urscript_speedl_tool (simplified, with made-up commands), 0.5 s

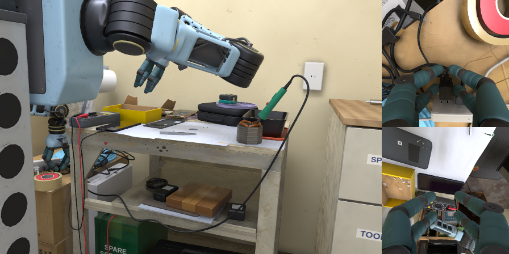R -144 79 1044, -46 89 6, -13 0 -99, 28, tips 19 -22 131, 19 22 131, -19 21 131, -19 -22 131. L -493 411 1211, -2 100 3, -78 0 -62, 7, tips 19 12 130, 19 -11 130, -19 -17 132, -19 19 132. Base. Camera 841, 1 19 98, 100 -3 0

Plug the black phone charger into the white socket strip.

right: speedl(in_tool([0.000, 0.000, 0.000, 0.00, 0.00, 0.00]), a=5)
right: rq_move(192)
right: set_thumb([0.000, 0.000, 0.000])
right: set_index([0.000, 0.000, 0.000])
right: set_middle([0.000, 0.000, 0.000])
right: set_ring([0.000, 0.000, 0.000])
left: speedl(in_tool([-0.006, -0.001, 0.002, 0.00, 0.00, 0.02]), a=5)
left: rq_move(222)
left: set_thumb([0.000, 0.005, 0.001])
left: set_index([0.000, -0.006, 0.002])
left: set_middle([0.000, -0.010, 0.002])
left: set_ring([0.000, 0.002, 0.000])
set_base([0.000, 0.000, 0.000])
